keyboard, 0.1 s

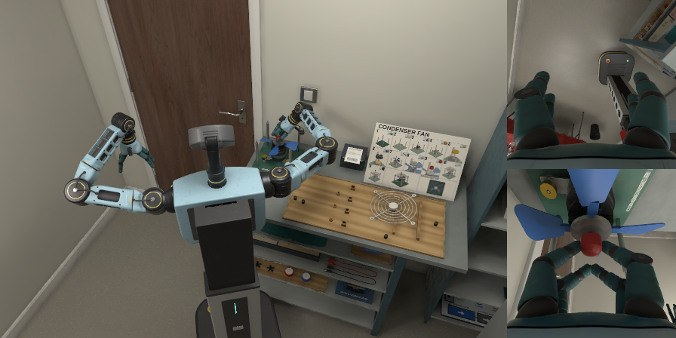R 70 1291 1613, -58 80 16, -26 0 -96, 21, tips 19 -19 131, 19 18 131, -19 5 127, -19 -5 126. L -535 1143 1258, 0 100 0, 98 0 18, 112, tips 19 66 131, 19 -66 131, -19 -66 131, -19 66 131. Base. Camera 1457, -2 69 73, 100 4 0

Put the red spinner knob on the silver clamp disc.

R> x15
